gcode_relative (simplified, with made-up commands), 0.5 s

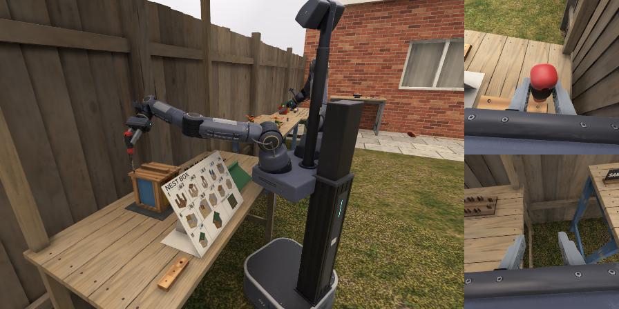R 516 -431 368, 70 33 -64, 43 -90 0, 50. L 461 695 347, -39 66 -64, 86 51 1, 32. Base. Camera -582 916 641, 74 -58 -35, -62 -79 0

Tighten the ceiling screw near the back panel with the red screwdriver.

T2 G91 G1 X-1.0 Y0.1 Z0.0 A0.1 B0.0 C-18.7 S0.0
